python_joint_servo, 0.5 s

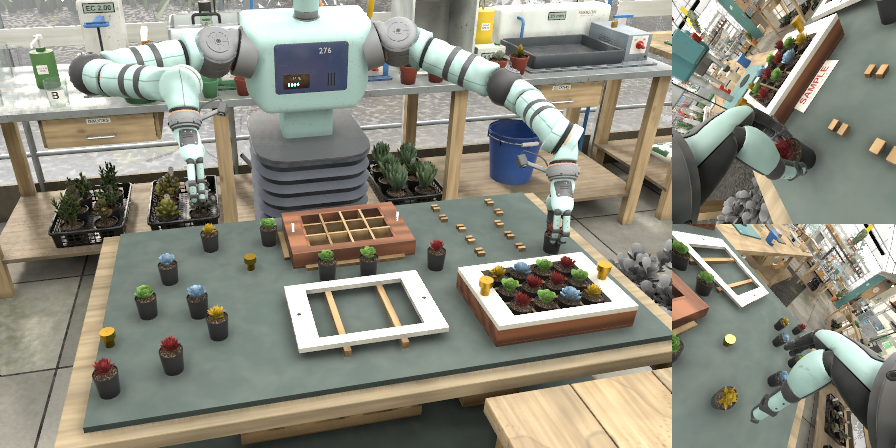R joints 52 83 -38 121 86 -84 78, 498 -301 175, 0 0 -100, 100 0 0, 81, tips 13 -10 103, 18 89 104, 3 90 105. L joints 55 61 -43 61 97 -58 5, 640 414 54, 0 0 -100, -97 26 0, 34, tips 13 -12 105, 18 -58 106, 4 -59 106. Torso joints 236. Base. Camera 1617 -262 699, -85 18 -49, 21 98 0
right.servo_j([0.915, 1.447, -0.665, 2.110, 1.502, -1.462, 1.369])
right.gripper.move(0.081)
right.move_thumb(0.013, -0.010, 0.103)
right.move_index(0.018, 0.089, 0.104)
right.move_middle(0.003, 0.090, 0.105)
left.servo_j([0.967, 1.066, -0.746, 1.068, 1.685, -1.010, 0.081])
left.gripper.move(0.034)
left.move_thumb(0.013, -0.012, 0.105)
left.move_index(0.018, -0.058, 0.106)
left.move_middle(0.004, -0.059, 0.106)
torso.move(0.236)
base.move(0.000, 0.000, 0.000)

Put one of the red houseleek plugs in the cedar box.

right.servo_j([0.913, 1.447, -0.666, 2.110, 1.501, -1.461, 1.369])
left.servo_j([1.042, 1.153, -0.767, 1.155, 1.754, -1.111, 0.169])
left.gripper.move(0.017)
left.move_thumb(0.013, -0.022, 0.103)
left.move_index(0.018, -0.053, 0.104)
left.move_middle(0.004, -0.055, 0.104)
